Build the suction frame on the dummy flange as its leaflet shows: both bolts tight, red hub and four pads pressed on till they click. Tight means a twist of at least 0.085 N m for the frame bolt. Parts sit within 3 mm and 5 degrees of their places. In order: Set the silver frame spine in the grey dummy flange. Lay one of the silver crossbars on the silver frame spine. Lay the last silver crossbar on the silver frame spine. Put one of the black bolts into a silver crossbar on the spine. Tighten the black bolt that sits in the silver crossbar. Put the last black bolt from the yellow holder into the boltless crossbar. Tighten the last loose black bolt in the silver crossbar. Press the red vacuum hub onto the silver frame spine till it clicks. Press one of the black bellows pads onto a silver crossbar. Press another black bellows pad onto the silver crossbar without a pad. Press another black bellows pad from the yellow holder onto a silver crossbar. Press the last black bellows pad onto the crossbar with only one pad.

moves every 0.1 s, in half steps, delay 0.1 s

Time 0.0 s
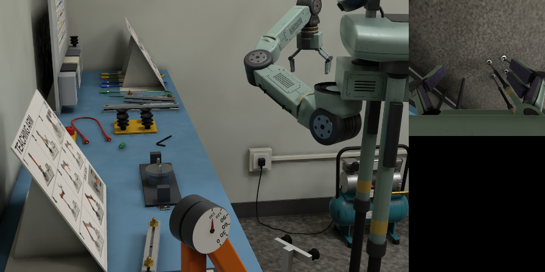C519 R600618786508600503590494458120e547600722

hold
R500494500
R500482500e500482500
R500464500e500464500
R500452500e500452500
R500444500e504448500
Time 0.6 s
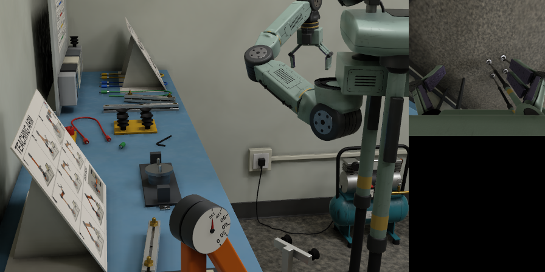C519 R600613786508600503590494458120e547597722

R500452500e502454500
R500458500e500458500
R500462500e498460500
R500468500e496464500
Re496480500
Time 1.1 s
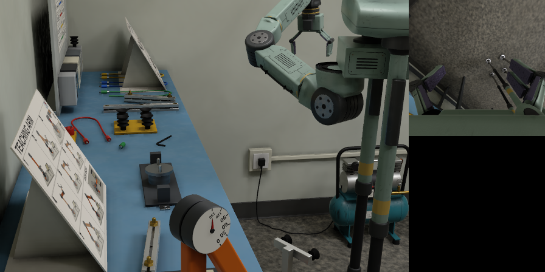C519 R600600786508600503590494458120e547585722

hold
hold
hold
hold
hold
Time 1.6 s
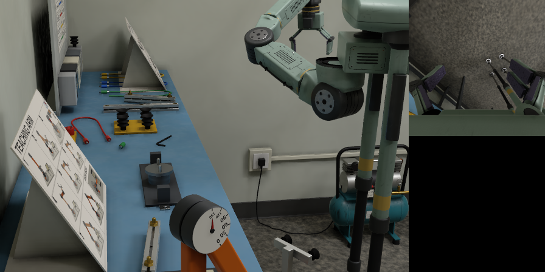C519 R600600786508600503590494458120e547582722

B500498501
B501495501
B501491502
B502488504
B502484505
B503481506
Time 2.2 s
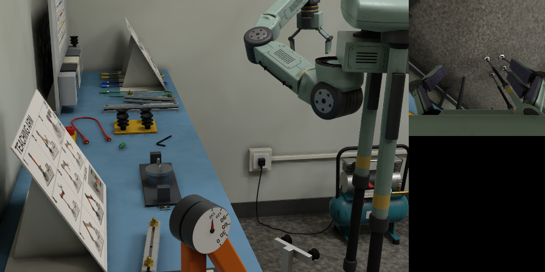C519 R599600789508600503591494458120e546582724

B504477507
B504474508
B504470509
B505468510
B505466511
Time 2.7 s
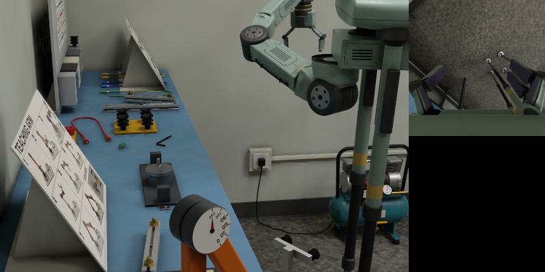C519 R595600800508600503592494461120e544582734

B506464511
B506461512
B507458513
B506457513
B507456513
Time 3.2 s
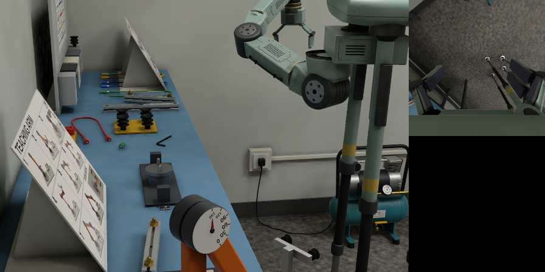C519 R587600817508600504593494465120e539582748

B507455514
B507453515
B507452515
B507453514
B508453514
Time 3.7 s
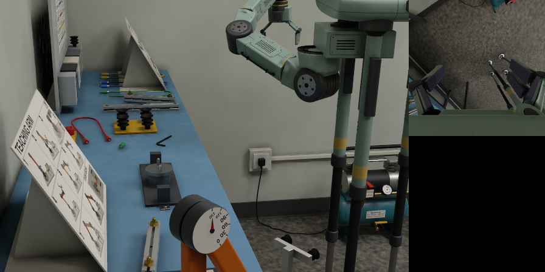C519 R577600837508600504595494469120e532582767

B508454514
B507454514
B507455514
B507456513
B507458513
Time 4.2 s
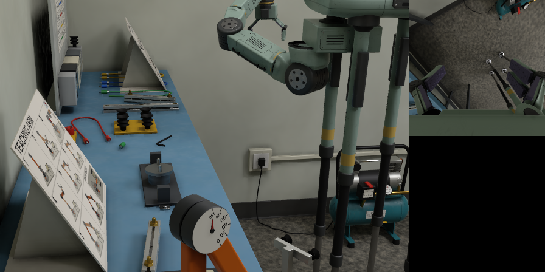C519 R566600858508600504596494474120e525582785

B506459513
B506461512
B505463511
B505466510
B505468510
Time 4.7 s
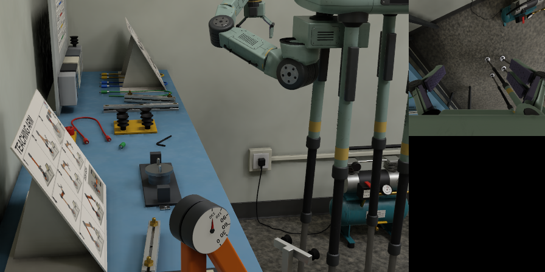C519 R556600875507600505597494479120e518582800

B505471509
B504474508
B503478507
B503481506
B502484505
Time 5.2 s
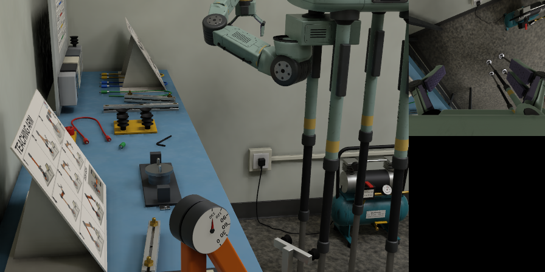C519 R548600887507600505598494482120e512582811

B502487504
B501491503
B501495501
hold
hold
